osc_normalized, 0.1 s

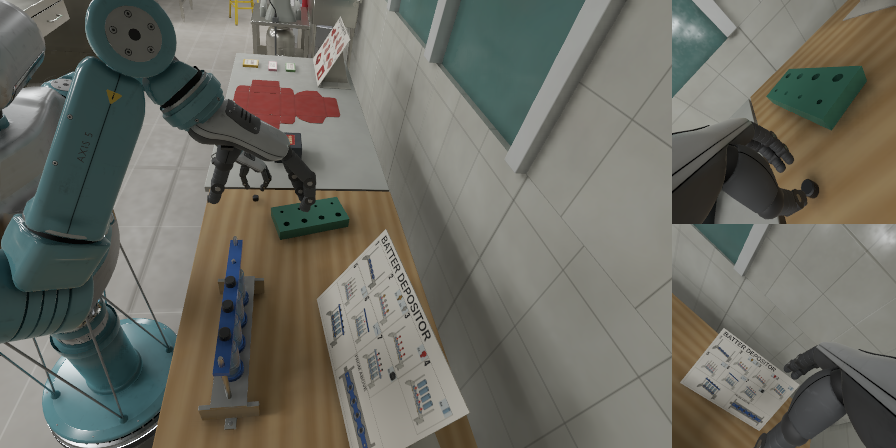R 553 -250 543, 0 0 -100, 100 0 0, 96, tips 15 -12 123, 21 106 124, 4 106 125. L 486 381 62, 0 0 -100, -100 -2 0, 34, tips 15 -22 125, 24 -71 125, 7 -71 125. Base. Camera 584 -625 856, 14 71 -69, 99 -10 11

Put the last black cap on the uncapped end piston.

[0.000, 0.000, 0.000, 0.000, 0.000, 0.000, -1.00, 0.000, 0.000, 0.000, 0.000, 0.000, 0.000, 0.000, 0.000, 0.000, 0.000, 0.000, -0.082, 0.000, 0.000, 0.000, 0.29, 0.000, 0.000, 0.000, 0.000, 0.000, 0.000, 0.000, 0.000, 0.000, 0.000, 0.000, 0.000]
